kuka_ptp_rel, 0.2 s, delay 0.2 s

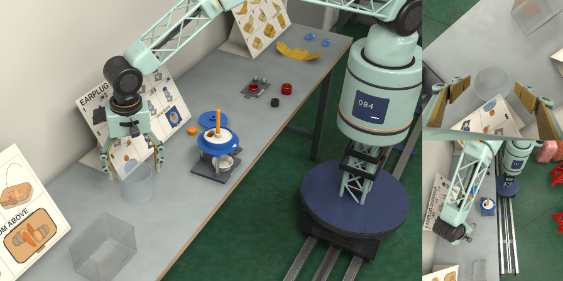R joints 29 64 57 0 59 -74, 929 -501 96, 0 0 -100, 71 -71 0, 131. Torso joints 144. Base. Camera 1810 303 1141, -67 -40 -62, -52 86 0

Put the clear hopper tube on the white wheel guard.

PTP_REL {A1 0.00, A2 0.20, A3 -0.02, A4 0.00, A5 -0.16, A6 0.00}
